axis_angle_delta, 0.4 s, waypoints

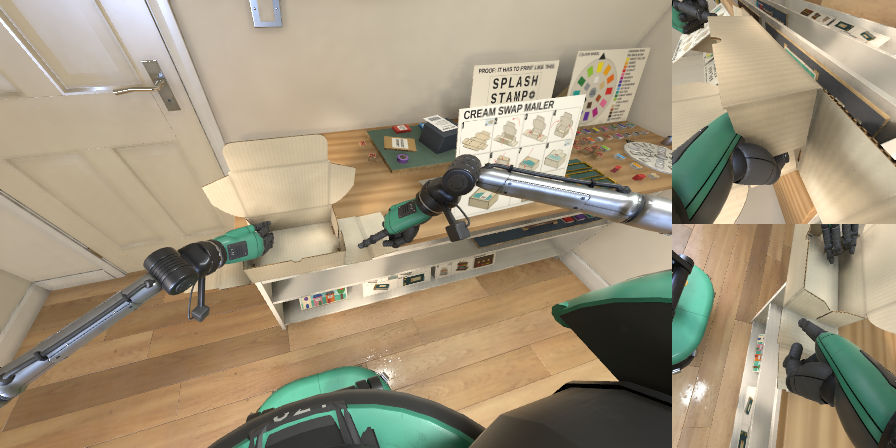R 373 -262 856, -8 -27 -96, 37 88 -28, 0, tips 27 84 87, 26 144 97, 5 40 64, -9 38 58, -21 38 55. L 499 99 822, 79 5 -62, 1 100 9, 4, tips 20 -62 113, 19 -94 126, 4 -68 122, -14 -62 117, -28 -95 107. Base. Head -14 45. Camera 122 -21 1308, 61 -17 -78, -24 -97 2

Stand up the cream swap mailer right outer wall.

right position: -6.5 -1.8 -4.7; rotation: 0.64 -0.32 -0.70 24.6; thumb: 0.1 0.0 0.0; index: 0.0 0.2 -0.2; middle: 0.0 0.0 0.0; ring: 0.0 0.0 0.1; little: 0.1 -0.1 0.1
left position: 0.0 0.4 -1.1; rotation: 0.94 -0.25 0.23 1.1; gripper: 0.0; thumb: 0.1 -1.2 -0.9; index: 0.4 -0.2 0.0; middle: 0.1 1.0 -0.4; ring: 0.1 0.8 -0.3; little: 0.1 0.0 0.0
base: 0.0 0.0 0.0
head: -0.1 0.0
